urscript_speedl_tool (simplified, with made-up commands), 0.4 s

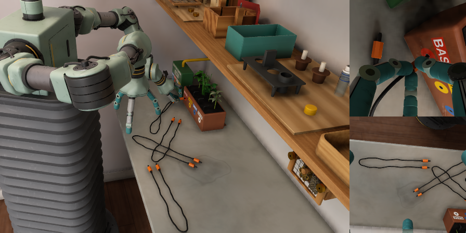R -88 614 911, 0 100 0, 12 0 99, 142, tips 0 -82 147, 71 41 147, -71 41 147. L 78 915 1546, 59 76 26, 70 -65 31, 8, tips 0 19 146, 4 1 141, -13 -2 145. Base. Camera 1765, 4 56 83, 100 -7 0

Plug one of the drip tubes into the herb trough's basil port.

right: speedl(in_tool([0.000, 0.000, 0.000, 0.00, 0.00, 0.00]), a=5)
right: rq_move(0)
right: set_thumb([0.000, 0.000, 0.000])
right: set_index([0.000, 0.000, 0.000])
right: set_middle([0.000, 0.000, 0.000])
left: speedl(in_tool([-0.005, 0.013, 0.002, -0.08, 0.00, 0.00]), a=5)
left: rq_move(242)
left: set_thumb([0.000, 0.000, 0.000])
left: set_index([0.000, 0.000, 0.000])
left: set_middle([0.000, 0.000, 0.000])
set_base([0.000, 0.000, 0.000])
